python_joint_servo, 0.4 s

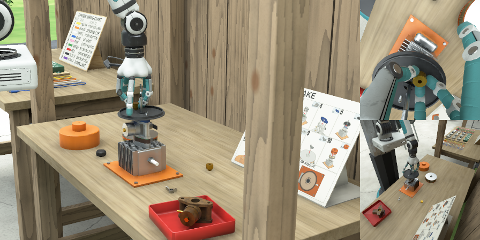R joints 1 23 128 1 29 6, 465 -6 952, 0 1 -100, 99 -13 0, 16, tips 0 -16 146, 89 -29 145, 9 13 147, -10 13 147, -89 -29 145. Torso joints 761. Base. Camera 31 -1671 1395, 32 91 -28, 94 -33 0
arm.servo_j([0.022, 0.400, 2.234, 0.016, 0.507, 0.098])
arm.gripper.move(0.016)
arm.move_thumb(0.000, -0.016, 0.146)
arm.move_index(0.089, -0.029, 0.145)
arm.move_middle(0.009, 0.013, 0.147)
arm.move_ring(-0.010, 0.013, 0.147)
arm.move_little(-0.089, -0.029, 0.145)
torso.move(0.761)
base.move(0.000, 0.000, 0.000)

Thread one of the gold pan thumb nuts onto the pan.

arm.servo_j([0.020, 0.404, 2.231, 0.014, 0.507, 0.087])
arm.gripper.move(0.017)
arm.move_thumb(0.000, -0.017, 0.146)
arm.move_middle(0.009, 0.014, 0.147)
arm.move_ring(-0.010, 0.014, 0.147)
